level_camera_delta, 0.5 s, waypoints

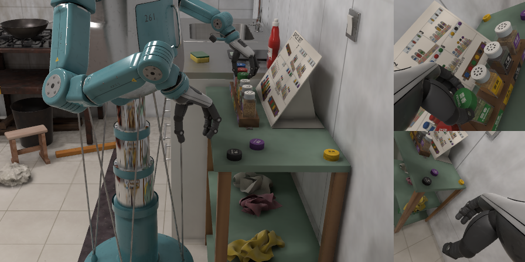R 1 466 1006, 0 100 0, 86 0 51, 54, tips 15 12 124, 21 81 126, 4 81 125. L 192 556 1770, 1 100 -2, -90 1 43, 40, tips 15 -18 124, 22 -73 125, 4 -73 125. Base. Camera 680, 1 41 91, 100 -1 0

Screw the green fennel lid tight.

R500500500500500500499t500501500i500500500m500500500 L500501501500582500485t501483497i499511498m500506499 B500500500
